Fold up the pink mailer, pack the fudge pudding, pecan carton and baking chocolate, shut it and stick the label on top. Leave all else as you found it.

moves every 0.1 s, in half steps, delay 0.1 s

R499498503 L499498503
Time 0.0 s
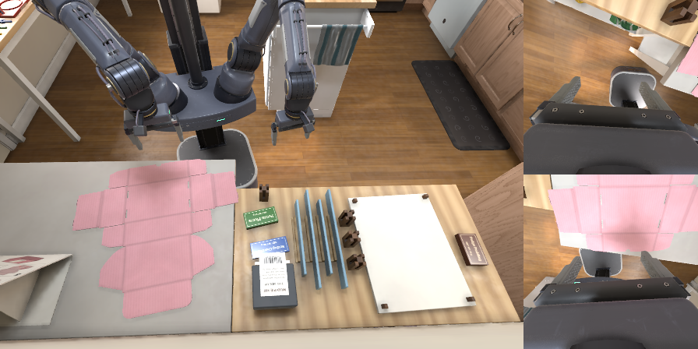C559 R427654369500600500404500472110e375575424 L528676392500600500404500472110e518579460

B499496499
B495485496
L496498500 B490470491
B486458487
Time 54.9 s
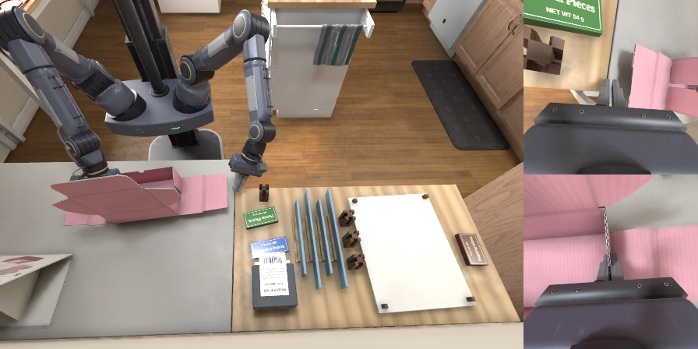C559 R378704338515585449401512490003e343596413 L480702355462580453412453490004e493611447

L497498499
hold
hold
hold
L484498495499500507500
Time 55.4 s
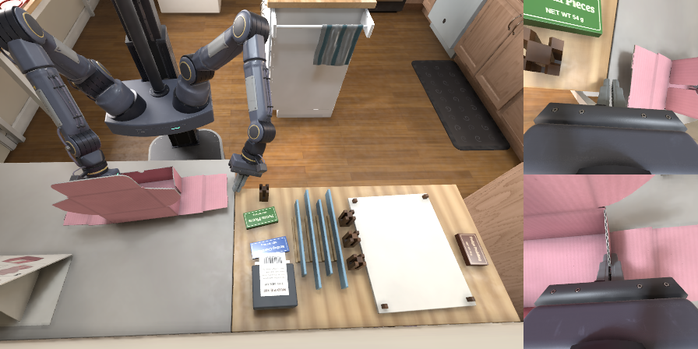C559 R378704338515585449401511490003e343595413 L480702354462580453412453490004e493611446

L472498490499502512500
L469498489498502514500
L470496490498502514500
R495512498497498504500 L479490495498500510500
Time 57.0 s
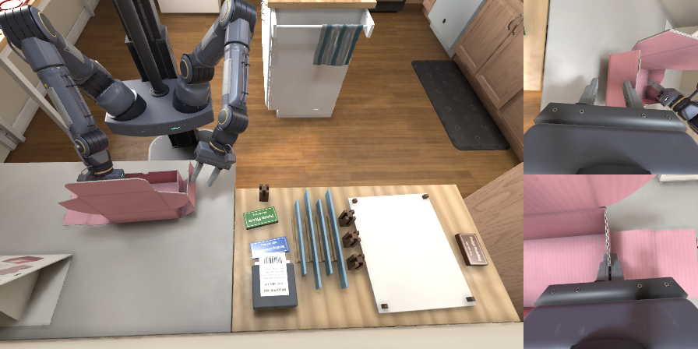C559 R378704338505585448401500489003e350595415 L451680350453574453418443492052e483603448

L415508492
L419522492
L432534495
L451544496
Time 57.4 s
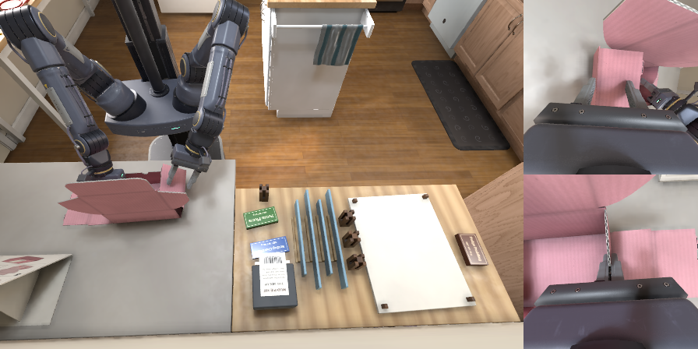C559 R378704338506585448401500489003e350595415 L434683348452574453419443492055e478601443

L469548500501502497500
L478558500505502484500
L482564500510502470500
L487568500512502462500
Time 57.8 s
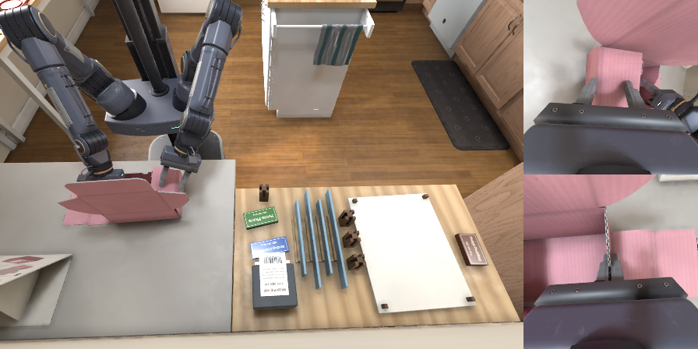C559 R378704338505585448401500489003e350596414 L428684347462578451412453493052e470598440

L496572500514500457496
L502574499514500457500
L505578497513500460490
L505582493513500464500
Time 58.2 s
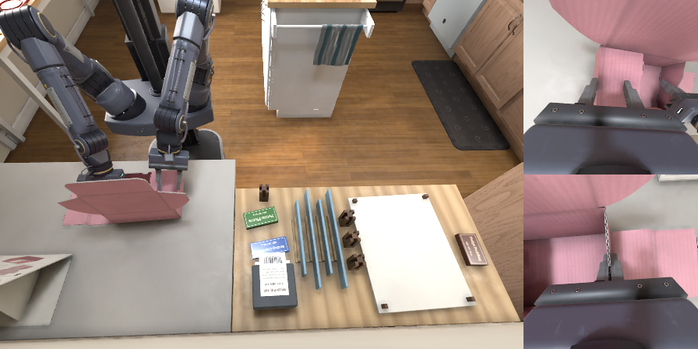C559 R378704338505585448401500489003e350596414 L428686347487587453402480491042e455594438

L505588488512500471495
R500504496500500500500 L501502493501500502500
L493440499491500514505
hold
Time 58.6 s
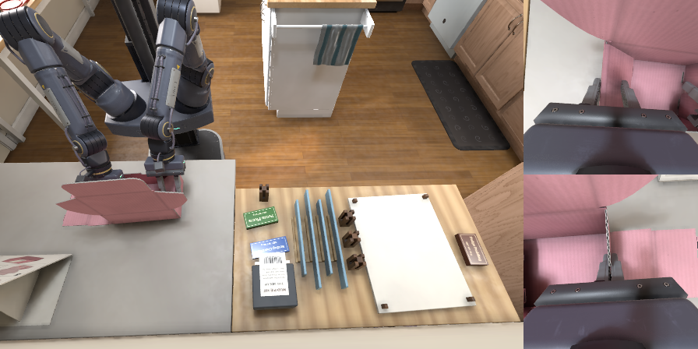C559 R378704338507586449401501489003e348596414 L428687346498589454401493490037e445593437

L496498502499502503500
hold
L496496502
hold
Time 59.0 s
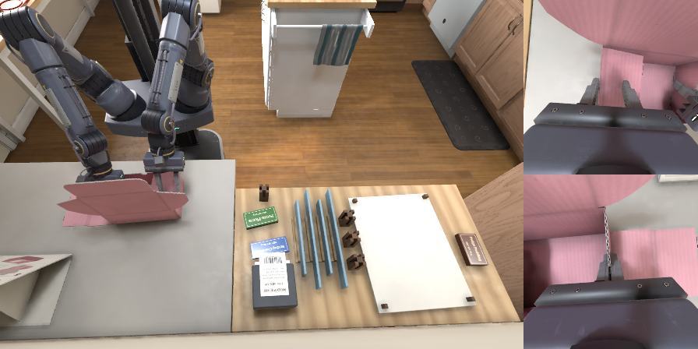C559 R378704338505586449401500489003e349596415 L428687346497589454401492490042e445593437

hold
hold
R500506500 L500502500504500498495
R500508500498500501500 L503504501507500496500
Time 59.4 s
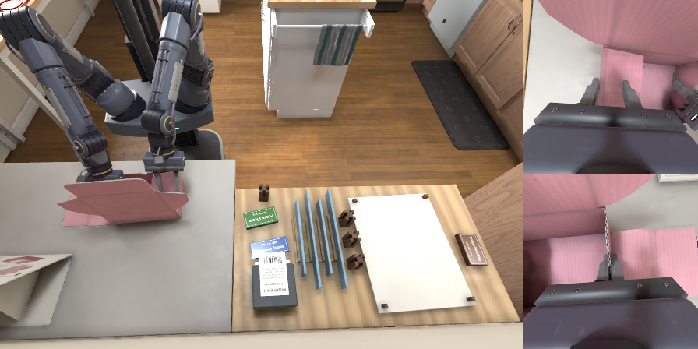C559 R378704338505586449401500489003e349596414 L428687346497589455401492490042e445593437

R498510501496500502500 L502506499
R498514501 L502508499501500497500
L497514499
L497516499501500497500
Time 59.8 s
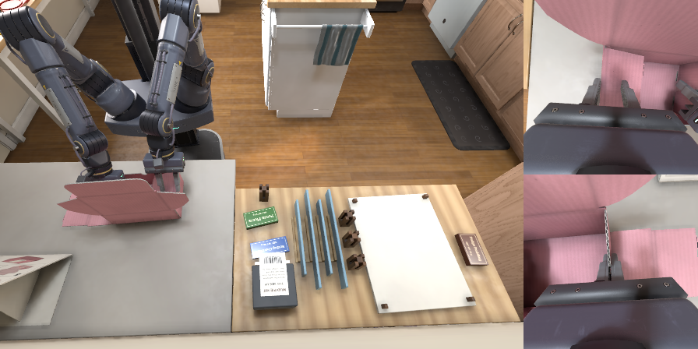C559 R378704338505586449401500489003e350596414 L428688346499590457401494490038e445593436

L497516499
L497512499
hold
hold
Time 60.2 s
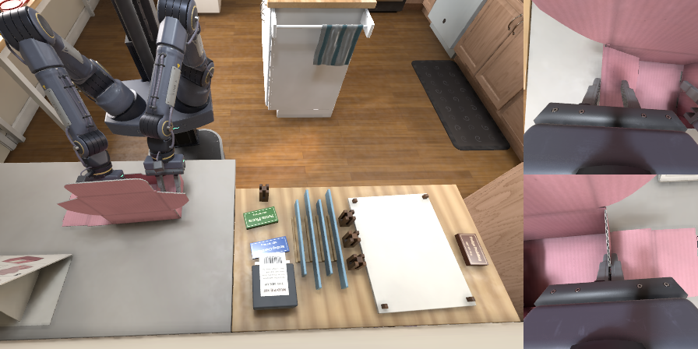C559 R378704338505586449401500489003e349596414 L428690346500591457401496490038e443594435

hold
L498512501499502498500
L497520499500502496500
L496528497
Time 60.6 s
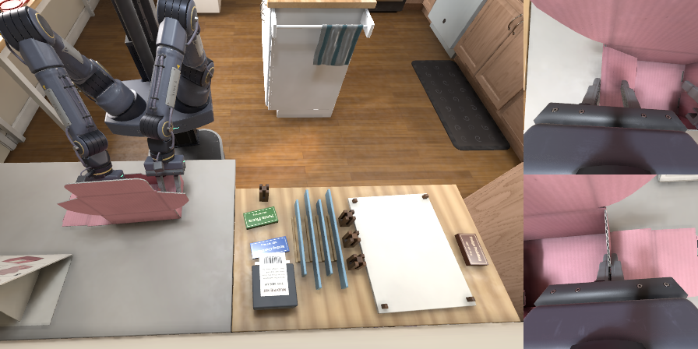C559 R378704338505586449401500489003e349596414 L428691346501590457400497491038e443594434

L497532495501500497497
L499536494
L498536492
L500532491500500500500
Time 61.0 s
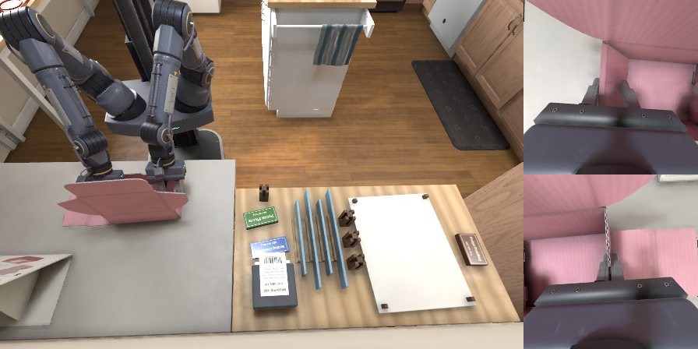C559 R378704338505586449401500489003e349596414 L429697344503591458400499491038e440596430

L501522493500500500497
L505512493
L506502495498500501466
L513496498
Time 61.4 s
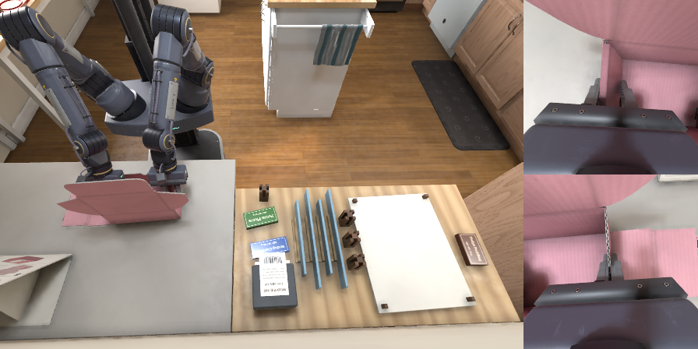C559 R378704338505586449401500490003e349596414 L430701343504591458400499490028e440598427

L512494501
L507498501
L497498499
hold
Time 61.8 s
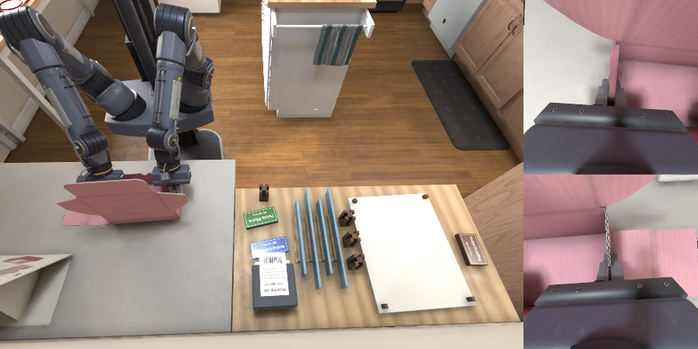C559 R378704338505586449401500490003e350596414 L432700343504591458401499490009e441598428

hold
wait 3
L497506499499502503508
L496514497
L496522497
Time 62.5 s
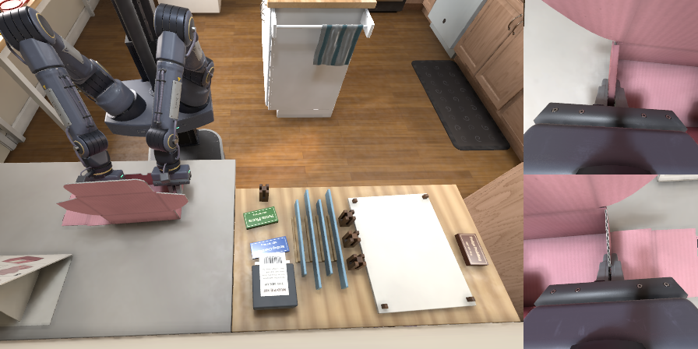C559 R378704338505586449401500490003e350596414 L432700343503591458400499491009e441598428

L495530496
L496534497501502502508
L496534500
L496532500
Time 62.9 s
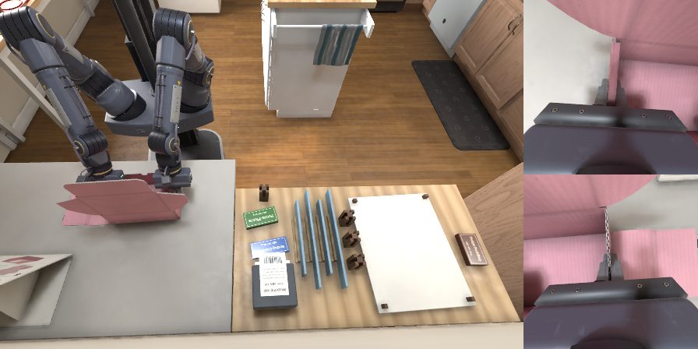C559 R378704338505586449401500490003e350596414 L432704342503591458400499491010e441600425

L496538500
L496538500
hold
hold
